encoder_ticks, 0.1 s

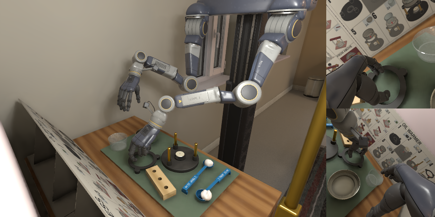R joints -14 22 40 100 17 -92 -49, 500 -249 1005, 5 2 -100, 90 43 5, 96, tips 15 -12 123, 21 106 124, 4 106 125, -13 107 122, -28 104 102. L joints -9 44 -50 46 5 -49 56, 604 -61 868, 1 -10 -99, -100 3 -1, 46, tips 15 -16 124, 24 -77 125, 6 -79 125, -10 -40 66, -21 -39 59. Torso joints 717. Base. Camera 971 484 1364, -62 -67 -41, -73 68 -2
1893,2304,2508,3190,2240,999,1489,96,15,-12,123,21,106,124,4,106,125,-13,107,122,-28,104,102,1940,2544,1479,2570,2109,1486,2686,46,15,-16,124,24,-77,125,6,-79,125,-10,-40,66,-21,-39,59,717,0,0,2048

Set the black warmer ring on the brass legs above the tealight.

1893,2304,2508,3190,2240,999,1489,96,15,-12,123,21,106,124,4,106,125,-13,107,122,-28,104,102,1951,2533,1483,2586,2104,1490,2697,45,15,-15,124,24,-79,125,6,-78,125,-10,-40,67,-21,-39,60,717,0,0,2048
